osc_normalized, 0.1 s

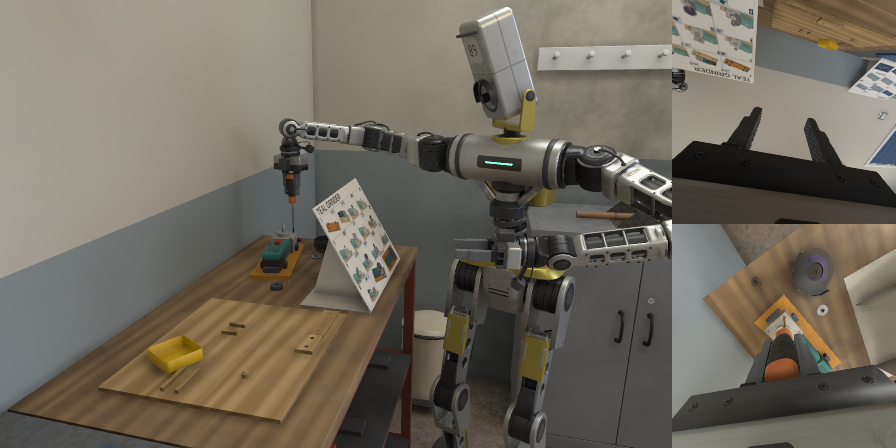R 175 -683 210, -1 0 -100, -10 100 0, 29. L 409 46 215, 50 -87 0, 87 50 -1, 60. Base. Camera 1433 539 584, -74 -61 -27, -63 77 -1

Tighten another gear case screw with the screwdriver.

[0.000, 0.000, 0.000, 0.002, -0.001, 0.342, 0.66, 0.000, 0.000, 0.000, 0.000, 0.000, 0.000, -0.09, 0.000, 0.000, 0.000]
